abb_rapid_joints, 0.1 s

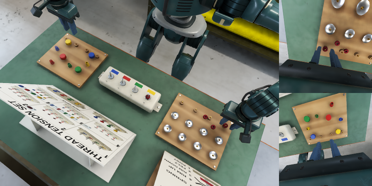R joints 122 63 -113 113 -75 90 -133, 404 -292 149, 0 0 -100, 1 -100 0, 30. L joints 113 82 -119 109 -89 83 -154, 383 421 45, -1 0 -100, 1 -100 0, 29. Torso joints 360. Base. Camera 734 225 706, -38 -21 -90, -53 85 3
T_ROB_R: MoveAbsJ [121.9,63.5,-112.7,113.3,-75.0,90.4,-133.5], vmax, fine, tool0;
T_ROB_R: g_MoveTo 29.7;
T_ROB_L: MoveAbsJ [112.7,82.2,-118.8,109.1,-89.0,83.5,-153.6], vmax, fine, tool0;
T_ROB_L: g_MoveTo 29.4;
Set_torso [359.7];
Set_base [0.0,0.0,0.0];

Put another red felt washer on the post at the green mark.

T_ROB_L: MoveAbsJ [111.5,82.0,-119.3,108.8,-89.7,81.8,-153.5], vmax, fine, tool0;
Set_base [-0.2,-0.1,0.0];
